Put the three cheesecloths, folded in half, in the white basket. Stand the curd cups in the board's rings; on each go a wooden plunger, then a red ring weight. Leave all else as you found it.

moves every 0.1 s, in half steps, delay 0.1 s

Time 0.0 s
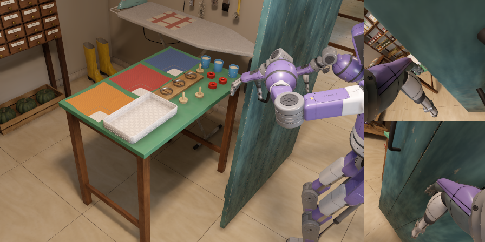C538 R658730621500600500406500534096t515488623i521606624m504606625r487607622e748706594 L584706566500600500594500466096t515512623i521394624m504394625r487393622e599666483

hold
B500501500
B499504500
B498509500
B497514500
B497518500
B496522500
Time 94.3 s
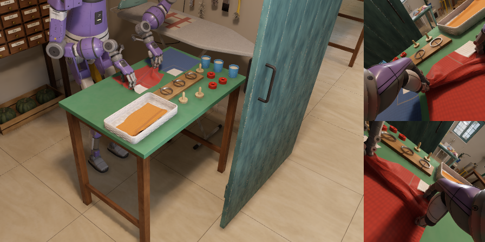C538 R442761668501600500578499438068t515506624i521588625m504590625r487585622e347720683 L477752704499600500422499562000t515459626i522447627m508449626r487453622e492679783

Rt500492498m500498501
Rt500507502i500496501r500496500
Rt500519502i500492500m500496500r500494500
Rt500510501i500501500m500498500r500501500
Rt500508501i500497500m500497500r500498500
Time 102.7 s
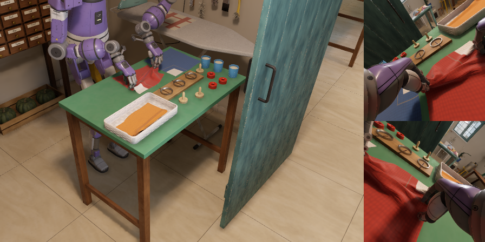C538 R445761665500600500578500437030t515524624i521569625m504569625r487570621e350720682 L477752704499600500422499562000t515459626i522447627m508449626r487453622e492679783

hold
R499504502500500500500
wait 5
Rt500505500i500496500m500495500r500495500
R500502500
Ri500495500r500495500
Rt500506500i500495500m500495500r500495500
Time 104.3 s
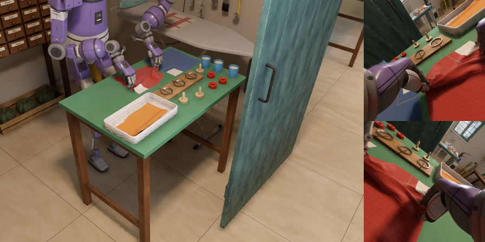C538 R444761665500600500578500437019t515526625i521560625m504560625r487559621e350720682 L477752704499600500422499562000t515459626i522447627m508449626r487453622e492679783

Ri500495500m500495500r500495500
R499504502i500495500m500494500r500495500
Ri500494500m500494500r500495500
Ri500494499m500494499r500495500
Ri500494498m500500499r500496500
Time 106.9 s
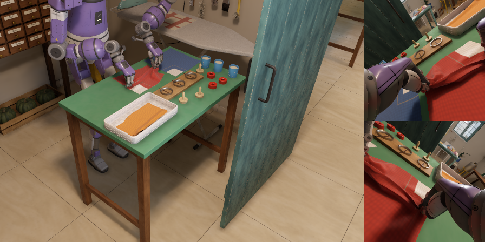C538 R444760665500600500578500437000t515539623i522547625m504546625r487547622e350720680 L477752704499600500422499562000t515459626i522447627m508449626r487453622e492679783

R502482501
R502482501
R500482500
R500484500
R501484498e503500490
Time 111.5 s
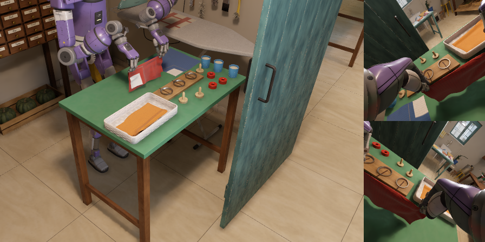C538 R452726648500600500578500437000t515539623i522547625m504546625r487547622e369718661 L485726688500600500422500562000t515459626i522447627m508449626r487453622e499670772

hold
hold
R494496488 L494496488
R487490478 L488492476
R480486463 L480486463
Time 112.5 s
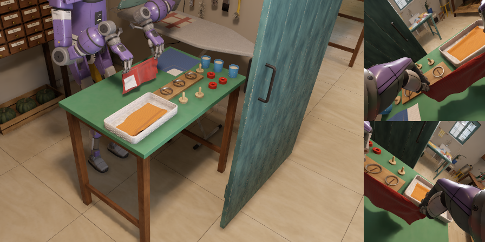C538 R445722634500600500578500438000t515539623i522547625m504546625r487547622e365716655 L478721675500600500422500562000t515459626i522447627m508449626r487453622e499673757

R484486451 L484486451500502500500
R485488449 L484488451
R487488451 L484488451
R487488451 L487490451500500500500
R489490450 L488490452
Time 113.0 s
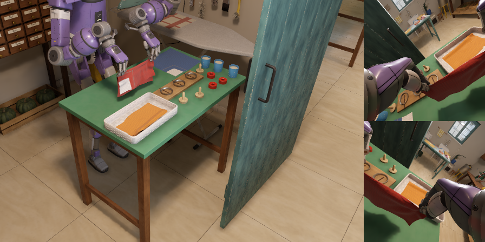C538 R441718621500600500578500437000t515539623i522547625m504546625r487547622e362713648 L474718662500600500422500563000t515459626i522447627m508449626r487453622e497673742

R489492450 L488492452e488492452
R491494451 L490494453
R491496451 L491496451
R491496449 L492496450497500500500
R491496444 L492496447
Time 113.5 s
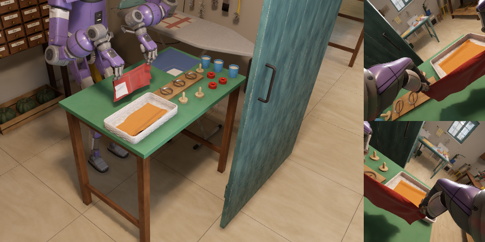C538 R438716608500600500578500438000t515539623i522547625m504546625r487547622e360710643 L471716649500600500422500563000t515459626i522447627m508449626r487453622e494672729

R494496441 L493496442496500499500
R496496440 L494496441494500501500
R498498442 L497496443
R500498443 L500498446497500500500e480488463
R503498445 L505498446496500499500e483488465
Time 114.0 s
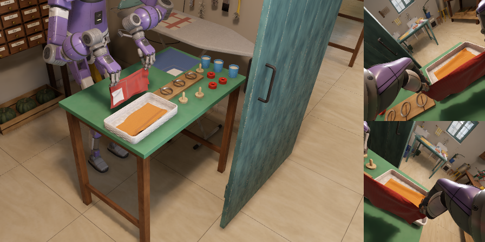C538 R437715592500600500578500437000t515539623i522547625m504546625r487547622e361705636 L469715633499600497422501563000t515459626i522447627m508449626r487453622e488672718

R508498449 L509498450494500501500e484492471
R516498455 L513500455
R522496459 L520498460494502501500
R527500463 L528500466493502500500
R532502466 L532500469492500501500
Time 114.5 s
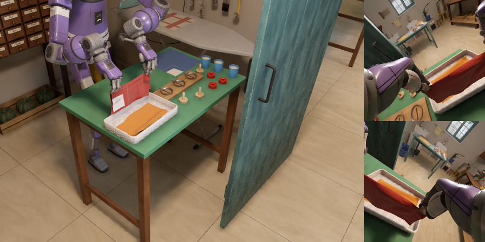C538 R441715580500600500578500438000t515539623i522547625m504546625r487547622e366701631 L473715621498600494423503563000t515459626i522447627m508449626r487453622e483670710

R538502466 L536500467490500503500
R540502465 L539504467489500502500
R542502463500500500500 L542504466490500500500
R542504463 L542504466490500500500
R540504465 L541504468490500503500e494492491
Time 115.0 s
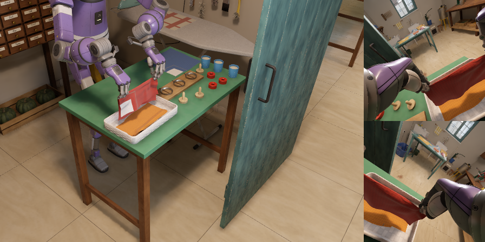C538 R451715570500600500578500438000t515539623i522547625m504546625r487547622e376696627 L483716611497599486422507563000t515459626i522447627m508449626r487453622e482670709

R541506468 L540508470490500503500
R538510471 L536510472492500501500
R537518473 L533518475
R532524474 L529524477496500499500e484494481
R525528479 L525528479e484490481
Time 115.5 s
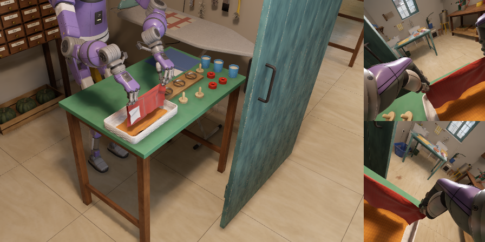C538 R460718562500600501578500438000t515539623i522547625m504546625r487547622e388688624 L492718604495598480422509562000t515459626i522447626m508449626r487453622e478669705

R519524484 L522522484e485494484
R513516489 L514516491497500500500e487500488
R508508496 L506510495e492502494
L503504500
R500502500
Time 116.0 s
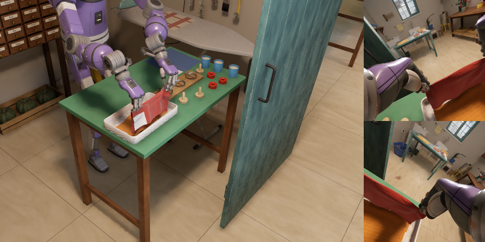C538 R465723558500600500578500438000t515539623i522547625m504546625r487547622e393685624 L497723600495597477423510562000t515459626i522447626m508449626r487453622e475668701

hold
hold
hold
hold
hold
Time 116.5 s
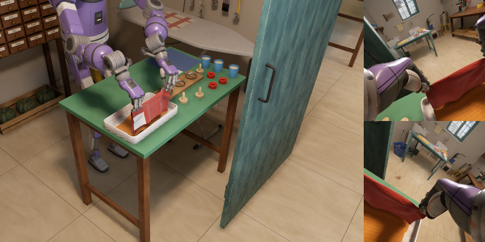C538 R465723558500600500578500438000t515539623i522547625m504546625r487547622e393685624 L497724600495597477422510562000t515459626i522447626m508449626r487453622e475668701

hold
hold
hold
hold
R498508499 L500506500
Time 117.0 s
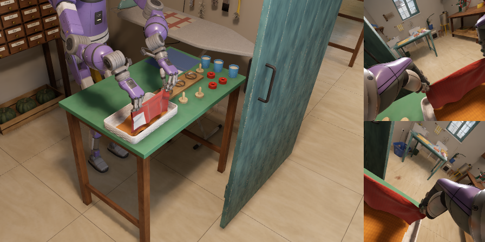C538 R465723558500600500578500438000t515539623i522547625m504546625r487547622e393685624 L497724600495597477422510562000t515459626i522447626m508449626r487453622e475668701

R498514499 L499512502
R497522500 L496520502
R495524504 L495524504
R492526507 L492526507
R489524509 L489526509
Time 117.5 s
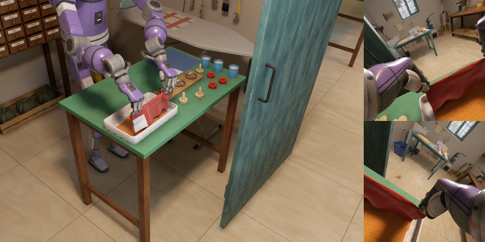C538 R464728559500600500578500438000t515539623i522547625m504546625r487547622e393686625 L496728601495597478422510562000t515459626i522447626m508449626r487453622e474670701

R485524511 L487522511503500500500
R485520511 L486520512
R483518513 L483518513506500499500
R481518516 L479518515508500499500
R481516516 L478514513507500498500
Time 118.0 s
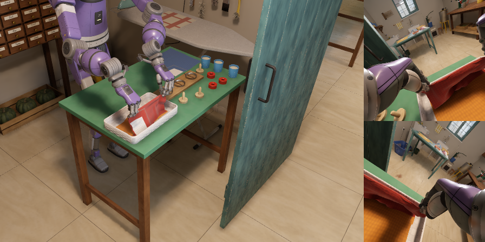C538 R460734562500600500578500437000t515539623i522547625m504546625r487547622e388692627 L492734604496598481422509562000t515459626i522447627m508449626r487453622e474673703

R481516516 L481516513506500499500
R482518514 L482518514506500499500
R482520514 L482518514506500499500
R483518513 L483518513506500499500
R481518513 L483518513507500500500
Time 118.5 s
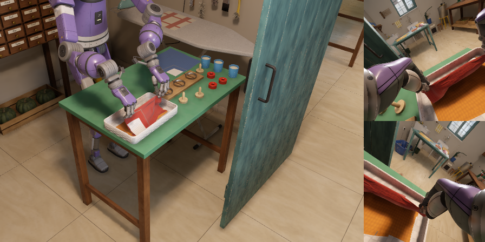C538 R456739566500600500578500437000t515539623i522547625m504546625r487547622e382697630 L487738608497599486422507563000t515459626i522447626m508449626r487453622e474676704

R481520513 L482518511508500499500
R482520514 L481520513
R485520514 L481520513506500499500
R483520513 L483520513506498499500
R483520513 L485520511507500498500e494502495
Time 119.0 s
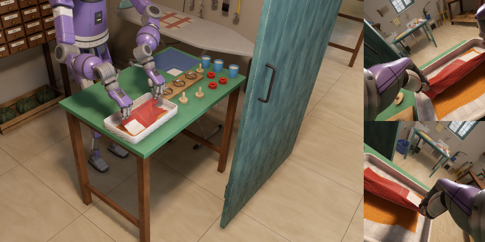C538 R451744570500600500578500438000t515539623i522547625m504546625r487547622e376701632 L482744612498600492422504563000t515459626i522447627m508449626r487453622e472678705

R483522513 L483522513507500498500
R485520511 L485520511506500499500
R485520511 L485520511506500499500
R483522513 L485520511506500499500
R483520513 L485520511
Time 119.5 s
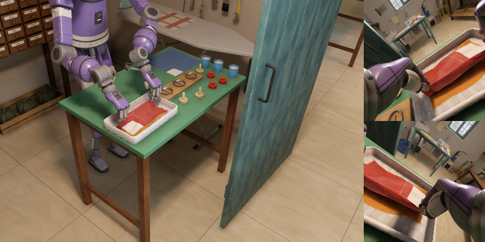C538 R447749573500600500578500437000t515539623i522547625m504546625r487547622e371705635 L479749615500600496422502563000t515459626i522447627m508449626r487453622e470680704

R485520511 L487520511503500500500
R489518509 L489518509503500500500
R491514509 L490514507503500500500
R494510505 L494510505503500500500
R496506502 L496506502
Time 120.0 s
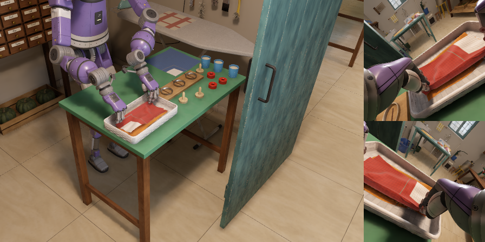C538 R443754576500600500578500437000t515539623i522547625m504546625r487547622e368707638 L475754617500600499422500563000t515459626i522447627m508449626r487453622e469683705

hold
hold
hold
R500490500 L502490501
R500480500 L502478501
R499468502 L500468500
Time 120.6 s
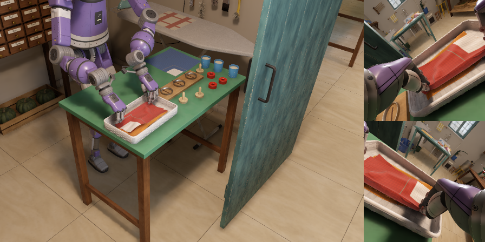C538 R443754576500600500578500437000t515539623i522547625m504546625r487547622e367707638 L475754618500600500422500563000t515459626i522447627m508449626r487453622e469683705

R498462503 L499464502
R498462503 L498462503e519480501
R498462503 L498460503
R496460502 L495460504
R495460504 L495460504
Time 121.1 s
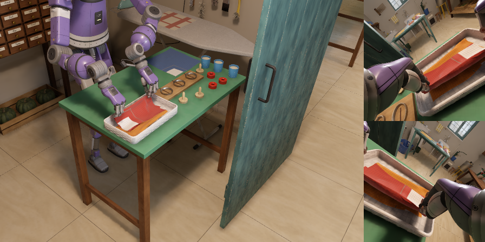C538 R443745577500600500578500437000t515539623i522547625m504546625r487547622e365706637 L474745618500600500422500563000t515459626i522447627m508449626r487453622e473678706

R495460504 L495462504
R494460505 L494460505
R494458505 L494458505
R492456507 L494454505
R492454507 L490454507
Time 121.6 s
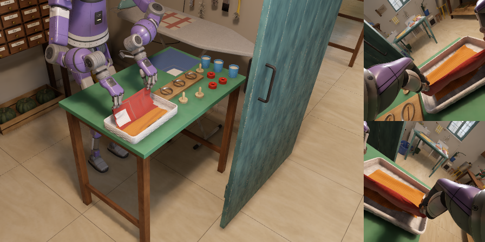C538 R441733578500600500578500437000t515539623i522547625m504546625r487547622e364704635 L473733619500600500422500563000t515459626i522447627m508449626r487453622e477675707

R490452507 L490452507e514476501
R489456509 L489456509e513476499
R487460511 L487460511e510480500
R486468512 L486470512
R483476513 L483476513
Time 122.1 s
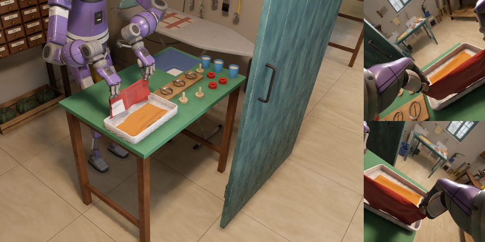C538 R438721580500600500578500437000t515539623i522547625m504546625r487547622e362702632 L470721622500600500422500563000t515459626i522447627m508449626r487453622e480670707

R479488515 L479488515
R474496518 L476496519
R467500525 L468500526
R463502530 L463502530
R468504526 L467504525
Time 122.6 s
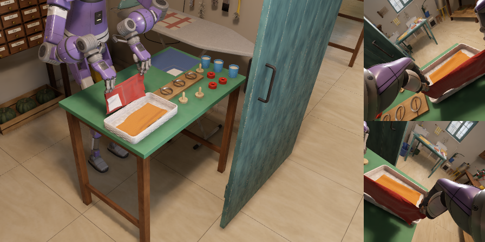C538 R432718585500600500578500437000t515539623i522547625m504546625r487547622e356703634 L464718627500600500422500563000t515459626i522447627m508449626r487453622e482670709

R477508518 L477508518502498501500
R489522509 L489522509e497506500
R496536502 L496536502
R501538498 L501536498
R505532496 L502532497
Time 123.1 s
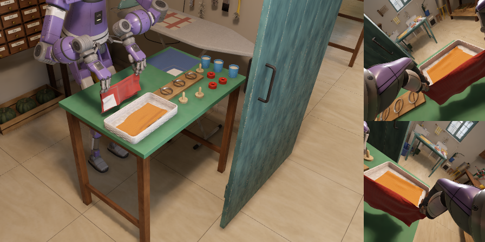C538 R427721589500600500578500437000t515539623i522547625m504546625r487547622e349705638 L459721631500600500421500562000t515459626i522447627m508449626r487453622e481673710

R513524489 L514524491497502500500
R524516481 L526516482496502499500
R533510475 L535510476496500499500
R537510473 L536510472496500499500
R536512472 L534512473496500499500
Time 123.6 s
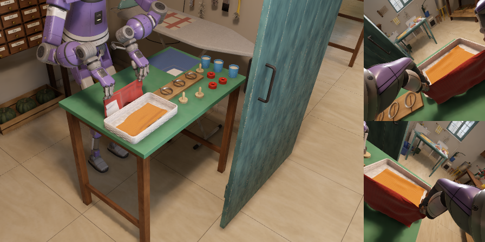C538 R430728586500600500578500438000t515539623i522547625m504546625r487547622e353705638 L462728628500600499422501563000t515459626i522447627m508449626r487453622e480675710

R531514475 L532514476493500500500
R528516478 L530516480491500499500e502500501
R528518478 L529520481491500499500
R528520478 L527522480491502499500
R525522479 L526522482490502500500
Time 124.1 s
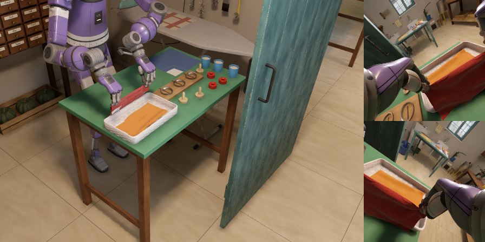C538 R439732579500600500578500438000t515539623i522547625m504546625r487547622e363704635 L471732621501600493422505562000t515459626i522447627m508449626r487453622e480675710

R525522479 L526522482490500500500
R525520479 L526522482491500499500
R525522479 L526522482491500499500
R527522480 L526522482488502499500
R527522480 L527522480488502499500
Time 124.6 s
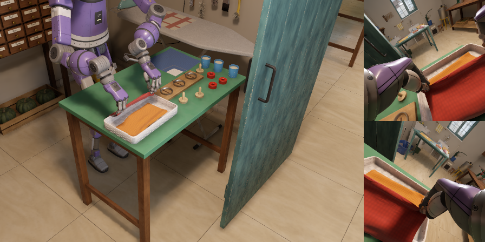C538 R447738573500600500578500438000t515539623i522547625m504546625r487547622e370703633 L479738615501599485423511562000t515459626i522447626m508449626r487453622e478678710

R527522480 L527522480491500499500
R525524479 L524524481491500499500
R525522479 L526522482488500499500
R527520480 L526522482488500499500
R527518480 L526520482491502499500
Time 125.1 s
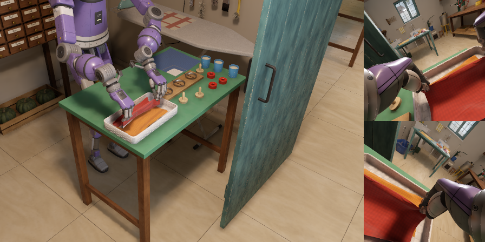C538 R454745568500600500578500438000t515539623i522547625m504546625r487547622e380699631 L486745609502597475423517562000t515459626i522447626m508449626r487453622e474682709

R525518479 L527520480491502499500
R525518479 L528518478491500499500
R525516479 L526516482493500500500
R523514482 L522514484493500500500
R518510486 L518510486
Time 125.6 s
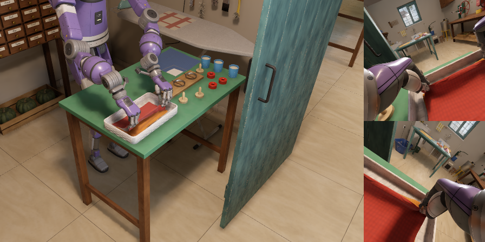C538 R460749562500600500578500438000t515539623i522547625m504546625r487547622e390693629 L492749604502595469424522561000t515459626i522447626m508449626r487453622e468683705

R513506489 L514508491
L508502496498500499500
R501502498
R500502500 L500500500
hold
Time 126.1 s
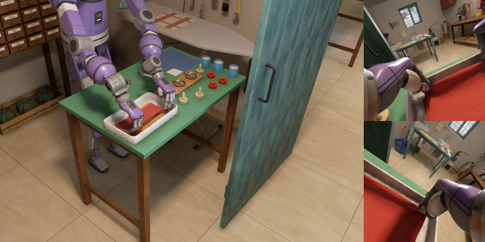C538 R464751560500600500578500438000t515539623i522547625m504546625r487547622e396688628 L496751601502594466424524560000t515459626i522447626m508449626r487453622e463682701

hold
hold
R501504498 L501504498497500498500
R502508497 L501508498494502495500
R504510495 L501510498494502495500
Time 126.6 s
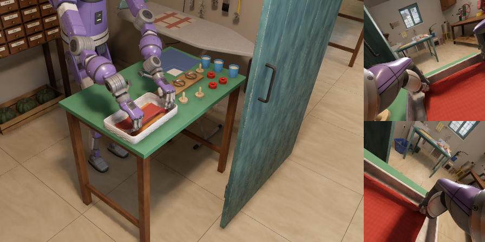C538 R464752559500600500578500438000t515539623i522547625m504546625r487547622e396688627 L496751601503594465424525560000t515459626i522447626m508449626r487453622e463683701

R506510495 L504508498494500495500
L501504498
L500502500498500499500
hold
hold
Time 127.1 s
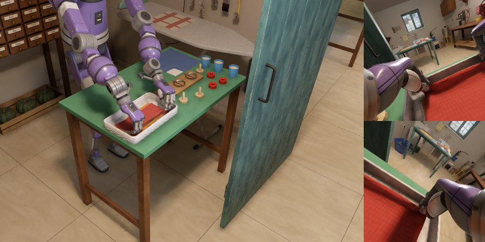C538 R465753559500600500578500438000t515539623i522547625m504546625r487547622e400684627 L496753601505592461425530560000t515459626i522447626m508449626r487453622e460684700

Rt505535481i496477487 Lt506456475
Rt504526488i498486492m500495496r500504500 Lt504468484i497519491m497508495r500496500
Rt502507497i499505500m500509499r500508500 Lt501492495i499502498m497497498r500488501
Rt501492501i499510499m500515500r499519502 Lt500510499i499488500m498487500r500485501
Rt501488502i501516500m501515500r500514500 Lt501514499i498484500m499487499r501490499
Rt501485503i501515500m500513501 Lt501516500i498487499m499489500r500492499
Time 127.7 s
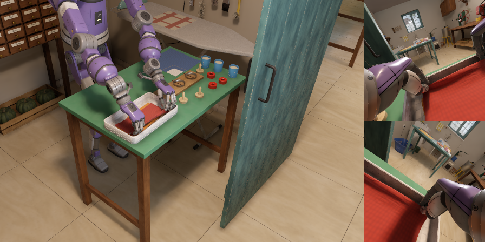C538 R465753559500600500578500437000t514540622i521554625m504554624r487556622e400684627 L496753601505592461425530560000t515458624i522445626m505445625r487443622e460684700

Rt500493501i501509501m500512502r501502499 Lt500508500i499496499m499496500
Rt500499500i500501500m500511502 Lt500502501i500501500
Ri500498500m500509502 Lt500499500
R501490498 L500490500m500501500
R500476500 L500478500t500499500
